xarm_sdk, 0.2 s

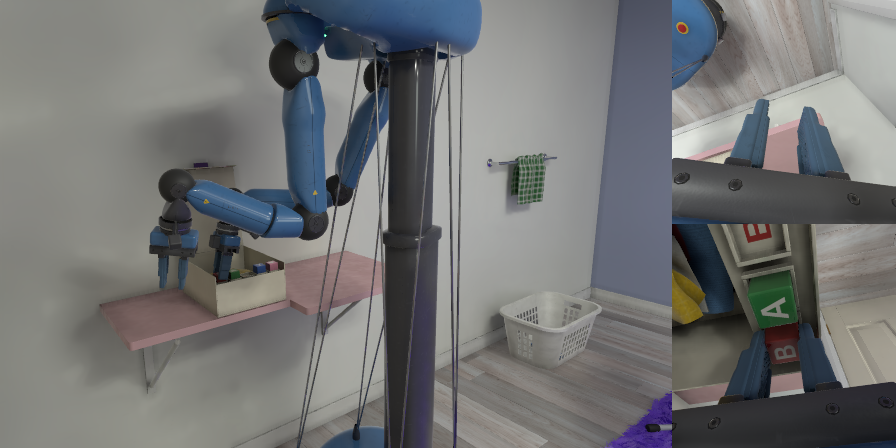R 427 162 119, 8 22 -97, -94 35 0, 29. L 264 456 211, 19 0 -98, 75 64 15, 30. Base. Camera -609 1116 556, 53 -82 -21, -84 -54 -1
right.set_servo_cartesian([427.2, 161.6, 119.4, 179.8, 13.7, -110.2])
right.set_gripper_position(260)
left.set_servo_cartesian([263.6, 456.5, 210.6, 171.4, 7.1, 129.4])
left.set_gripper_position(269)
base.move(0.0, 0.0, 0.0)

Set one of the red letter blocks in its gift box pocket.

right.set_servo_cartesian([427.0, 161.8, 119.9, 179.8, 13.8, -110.2])
right.set_gripper_position(395)
left.set_servo_cartesian([263.2, 456.5, 210.8, 171.4, 7.1, 129.4])
base.move(0.0, -0.1, 0.0)
